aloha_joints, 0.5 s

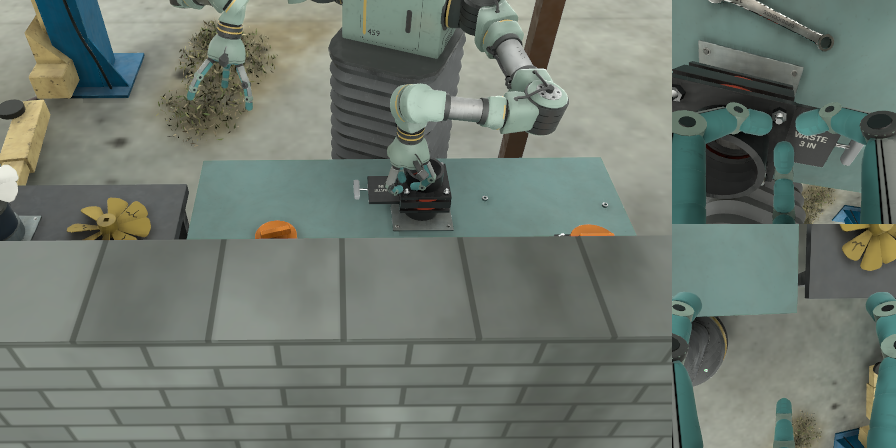R joints 84 65 -66 131 -145 128 -69, 432 -324 1073, 32 -9 -94, -9 -99 6, 142, tips 0 -82 147, 71 41 147, -71 41 147. L joints 82 40 -80 108 -135 120 5, 475 187 982, 0 0 -100, 93 -37 0, 23, tips 0 20 133, 17 -10 133, -17 -10 133. Torso joints 399. Base. Camera 1504 475 1979, -62 -28 -73, -41 91 -1
[1.438, 0.704, -1.391, 1.890, -2.352, 2.087, 0.089, 0.16, 0.000, 0.020, 0.133, 0.017, -0.010, 0.133, -0.017, -0.010, 0.133, 1.471, 1.133, -1.157, 2.293, -2.533, 2.230, -1.199, 1.00, 0.000, -0.082, 0.147, 0.071, 0.041, 0.147, -0.071, 0.041, 0.147, 0.399, 0.000, 0.000, 0.000]

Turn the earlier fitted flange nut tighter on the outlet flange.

[1.398, 0.715, -1.399, 1.889, -2.370, 2.052, 0.101, 0.16, 0.000, 0.020, 0.133, 0.016, -0.010, 0.132, -0.017, -0.010, 0.133, 1.471, 1.133, -1.157, 2.293, -2.533, 2.231, -1.199, 1.00, 0.000, -0.082, 0.147, 0.071, 0.041, 0.147, -0.071, 0.041, 0.147, 0.399, 0.000, 0.000, 0.000]
